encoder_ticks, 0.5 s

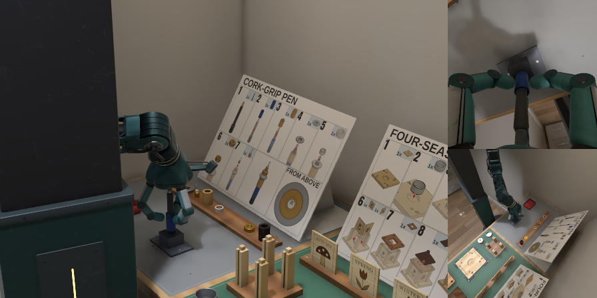R joints 112 -12 107 37 -80 110, 48 -259 863, 0 0 -100, -73 69 0, 26, tips 0 -21 136, 18 11 136, -18 11 136. Torso joints 811. Base. Camera -1234 183 1584, 85 -37 -38, -40 -91 0
3318,1909,3270,2472,1133,3303,26,0,-21,136,18,11,136,-18,11,136,811,0,0,2048

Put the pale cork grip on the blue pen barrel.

3300,1924,3455,2448,1003,3461,38,0,-27,136,24,13,136,-24,13,136,811,0,0,2048
